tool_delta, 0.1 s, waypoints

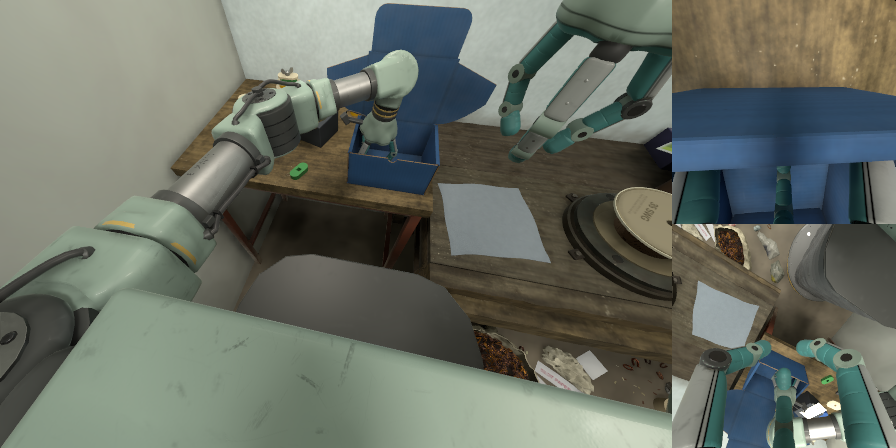R 211 156 209, 0 100 0, -98 0 21, 34, tips 0 -25 146, 22 13 147, -22 13 147. L 99 461 517, -9 99 9, -30 -11 95, 60, tips 0 38 147, 33 -19 147, -32 -19 146. Base. Camera 484, 0 85 53, 100 0 0

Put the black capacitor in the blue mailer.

R500500500500500500501t500500500i500500500m500500500 L501503478500500500501t500501500i500500500m500500500 B500500500
